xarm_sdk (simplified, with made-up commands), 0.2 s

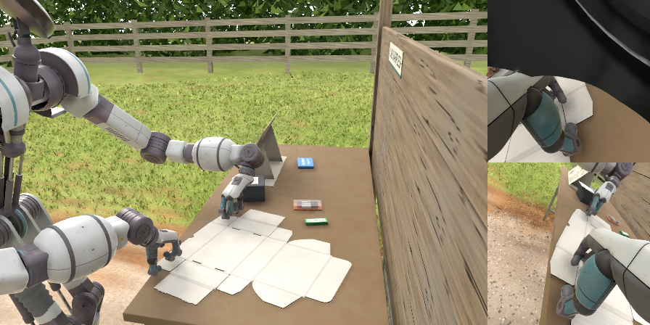R 478 -103 14, 2 6 -100, 42 91 7, 28, tips 24 25 133, 24 92 136, 9 54 93. L 642 239 13, -3 -7 -100, 41 91 -7, 29, tips 25 -24 134, 25 -92 135, 9 -55 93. Base. Camera 864 -1166 758, -11 93 -34, 99 11 -3
right.set_servo_cartesian([478.3, -103.5, 13.7, 176.1, -0.4, 155.4])
right.set_gripper_position(201)
right.move_thumb(24.1, 24.6, 132.9)
right.move_index(24.4, 91.9, 135.5)
right.move_middle(8.5, 54.4, 93.3)
left.set_servo_cartesian([641.9, 239.5, 12.7, -175.7, 0.2, 155.7])
left.set_gripper_position(206)
left.move_thumb(24.7, -24.0, 133.5)
left.move_index(24.5, -91.9, 134.7)
left.move_middle(8.8, -54.6, 93.1)
base.move(0.0, 0.0, 0.0)

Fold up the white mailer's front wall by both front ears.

right.set_servo_cartesian([479.3, -102.5, 6.5, 176.1, -0.4, 155.4])
right.set_gripper_position(198)
right.move_thumb(24.2, 24.7, 132.8)
right.move_index(24.3, 92.2, 135.1)
right.move_middle(8.5, 53.6, 92.8)
left.set_servo_cartesian([640.8, 237.9, 5.0, -175.8, 0.2, 155.7])
left.set_gripper_position(205)
left.move_thumb(24.1, -24.4, 133.9)
left.move_index(24.5, -92.1, 134.7)
left.move_middle(8.3, -54.6, 93.0)
base.move(0.1, 0.1, 0.0)
